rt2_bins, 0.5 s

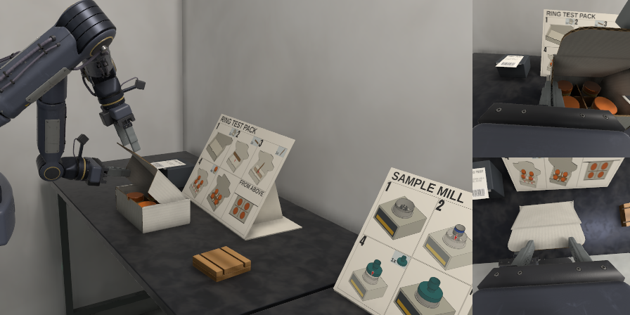R 501 -14 234, 34 0 -94, 0 -100 0, 70. L 523 92 119, 97 -3 -22, -4 -100 -3, 2. Base. Camera -20 -1374 587, 52 81 -26, 84 -54 2

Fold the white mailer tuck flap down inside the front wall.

0 110 128 87 128 128 128 94 128 128 128 128 128 128 255 128 128 128
